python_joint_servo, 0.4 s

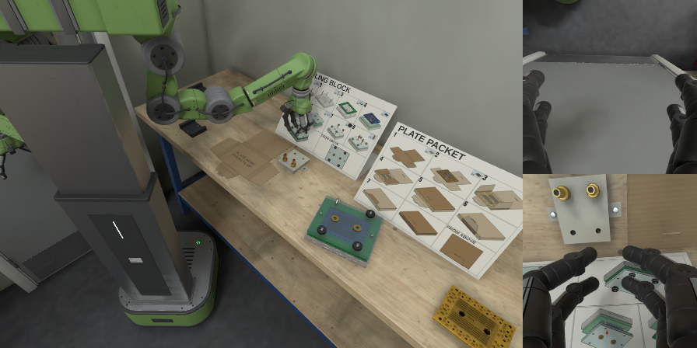R joints 72 -12 78 48 118 150 4, 210 -606 123, 0 0 -100, 74 67 0, 24, tips 18 -20 146, 18 20 146, -18 20 147, -18 -20 146. L joints 80 1 -11 126 66 -154 -59, 133 488 -8, 0 0 -100, -70 71 0, 126, tips 18 74 147, 18 -74 147, -18 -74 147, -18 74 147. Torso joints 750. Base. Camera -739 -474 832, 70 0 -71, 1 -100 0
right.servo_j([1.263, -0.212, 1.359, 0.838, 2.060, 2.621, 0.061])
right.gripper.move(0.024)
right.move_thumb(0.018, -0.020, 0.146)
right.move_index(0.018, 0.020, 0.146)
right.move_middle(-0.018, 0.020, 0.147)
right.move_ring(-0.018, -0.020, 0.146)
left.servo_j([1.391, 0.009, -0.200, 2.200, 1.144, -2.696, -1.036])
left.gripper.move(0.126)
left.move_thumb(0.018, 0.074, 0.147)
left.move_index(0.018, -0.074, 0.147)
left.move_middle(-0.018, -0.074, 0.147)
left.move_ring(-0.018, 0.074, 0.147)
torso.move(0.750)
base.move(0.000, 0.000, 0.000)

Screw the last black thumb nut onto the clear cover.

right.servo_j([1.048, -0.375, 1.461, 0.903, 2.042, 2.643, 0.037])
right.gripper.move(0.025)
right.move_index(0.018, 0.021, 0.147)
left.servo_j([1.391, 0.007, -0.202, 2.198, 1.131, -2.681, -1.048])
torso.move(0.751)
